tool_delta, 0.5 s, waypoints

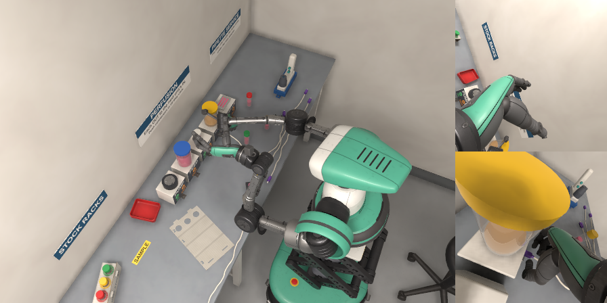R -64 1549 1149, -21 98 -2, 48 12 87, 16, tips 17 25 106, 17 69 108, 6 43 74, -10 39 65, -22 39 59. L -88 1036 786, -39 -18 90, 90 -28 34, 96, tips 15 12 123, 21 -106 124, 4 -106 125, -13 -107 122, -28 -104 102. Base. Camera 1594, -2 83 55, 100 3 0

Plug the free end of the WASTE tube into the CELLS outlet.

R424485344510505448501t499500500i500500500m500500500r500501502l501501499 L500501500 B500500500
